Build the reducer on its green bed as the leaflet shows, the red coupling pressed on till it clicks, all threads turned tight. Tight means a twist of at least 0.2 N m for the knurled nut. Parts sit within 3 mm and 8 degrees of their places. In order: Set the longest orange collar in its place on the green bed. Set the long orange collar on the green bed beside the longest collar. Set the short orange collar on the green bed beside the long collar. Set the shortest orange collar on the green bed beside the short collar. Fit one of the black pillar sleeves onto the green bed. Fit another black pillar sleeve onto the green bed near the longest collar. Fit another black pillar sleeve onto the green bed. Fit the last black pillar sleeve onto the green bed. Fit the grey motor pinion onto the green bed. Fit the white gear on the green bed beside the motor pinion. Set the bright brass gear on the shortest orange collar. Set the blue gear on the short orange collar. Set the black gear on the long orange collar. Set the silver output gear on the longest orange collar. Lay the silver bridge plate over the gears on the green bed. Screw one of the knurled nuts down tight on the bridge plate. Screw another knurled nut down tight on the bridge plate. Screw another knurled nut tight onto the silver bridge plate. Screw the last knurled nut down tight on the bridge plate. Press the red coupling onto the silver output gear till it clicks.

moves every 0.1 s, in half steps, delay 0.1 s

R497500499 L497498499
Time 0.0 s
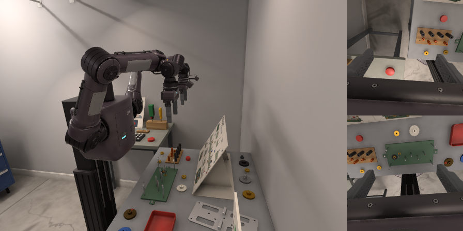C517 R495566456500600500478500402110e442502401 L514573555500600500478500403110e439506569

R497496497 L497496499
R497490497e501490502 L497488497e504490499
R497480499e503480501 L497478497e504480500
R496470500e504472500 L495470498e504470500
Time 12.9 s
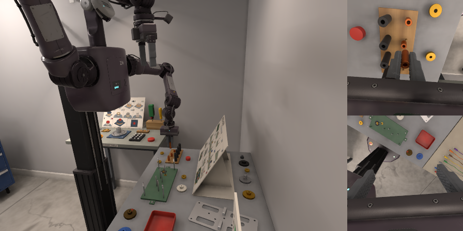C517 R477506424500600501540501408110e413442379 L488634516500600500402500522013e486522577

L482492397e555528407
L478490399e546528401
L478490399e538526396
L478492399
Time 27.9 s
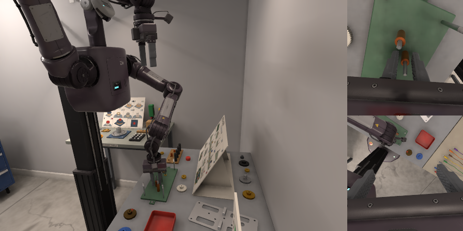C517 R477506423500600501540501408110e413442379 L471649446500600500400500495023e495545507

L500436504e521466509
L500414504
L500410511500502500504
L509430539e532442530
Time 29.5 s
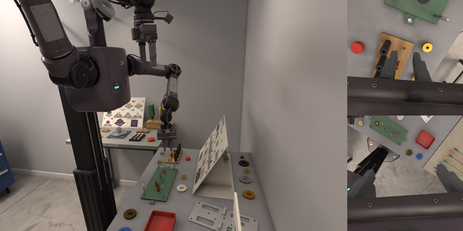C517 R477506424500600501540501408110e413442379 L485633504500600500400500496027e496523564

L518522581
L512530551e467508535
L504536520e483524511
L499524503e496520500
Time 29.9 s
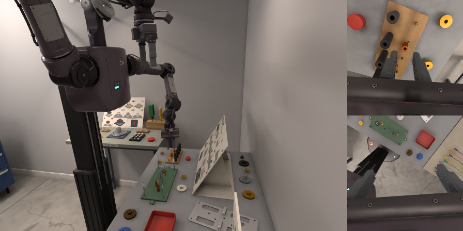C517 R477505424500600501540501408110e413442379 L489639519500600500400500496027e486522577

hold
hold
L497498499
hold
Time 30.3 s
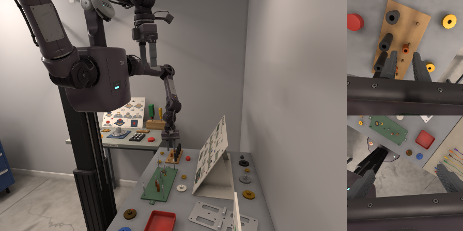C517 R477506424500600501540501408110e413442379 L489641519501600500400501496027e485524578

hold
L497500497
hold
L499498496
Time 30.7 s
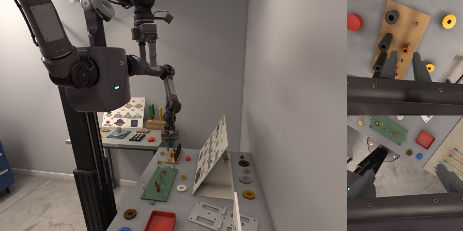C517 R477506424500600501540501408110e413442379 L489642519501600500400501496027e486524577

hold
hold
hold
L497516499
L496534500
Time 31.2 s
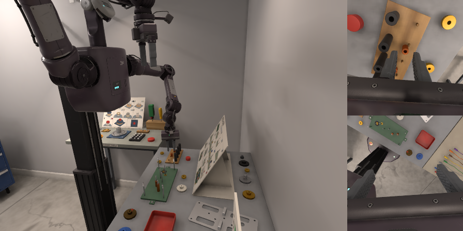C517 R477506424500600501540501408110e413442379 L489642519501600500400501496027e486524577

L496536501501500502500
L500528500
L499516498
hold
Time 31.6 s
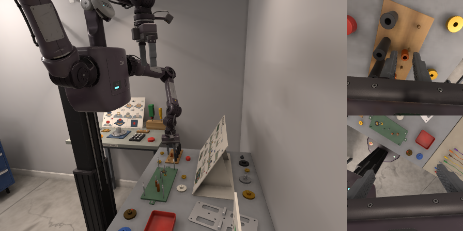C517 R477506424500600501540501408110e413442379 L489649519500600500400500496027e487528574

hold
L496498500500498500473
hold
hold
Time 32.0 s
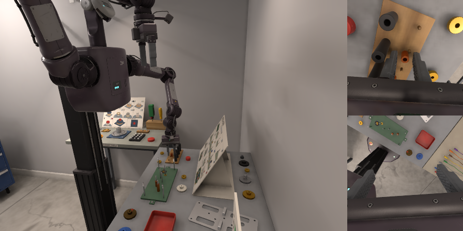C517 R477506424500600501540501408110e413442379 L489650519500600500400500496027e487528574

hold
hold
hold
hold
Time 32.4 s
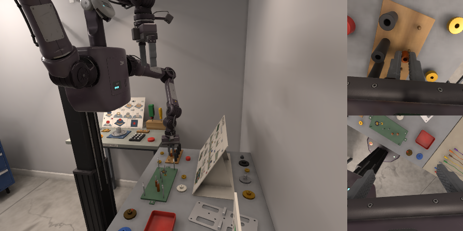C517 R477506424500600501540501408110e413442379 L489650519500600500400500495012e487529574

hold
L499466498
L498434494
L492428471
L488438442e529488471
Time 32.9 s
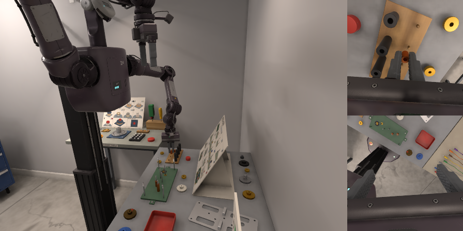C517 R477506424500600501540501408110e413442379 L489642518500600500400500495012e486525577

L486460417e549506439
L484480403e555520417
L482490397e551526408
L480490398e541528404
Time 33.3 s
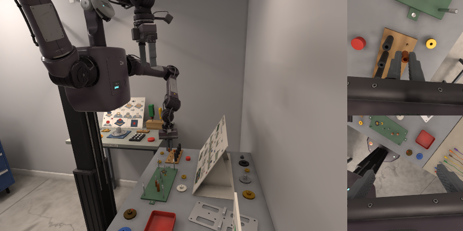C517 R477506424500600501540501408110e414442379 L486633502500600500400500495012e494526566

L479490401e533526400
L479490401e527522401
L481490400e518520400
L481490400e510518401
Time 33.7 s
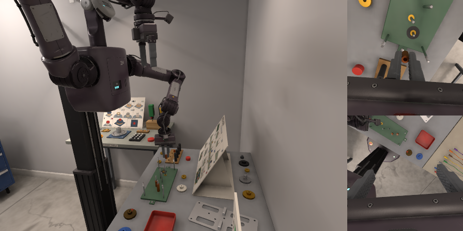C517 R477506423500600501540501408110e413442379 L482631479500600500400500496012e502532544

L483490404e504512403
L484492412499500498500
L489504435
L491516463
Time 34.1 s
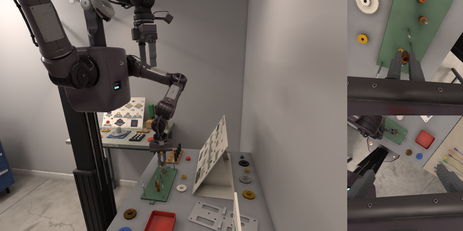C517 R477506423500600501540501408110e413442379 L478630458500600500400500496012e503535522

L495512487
L497504499
hold
hold
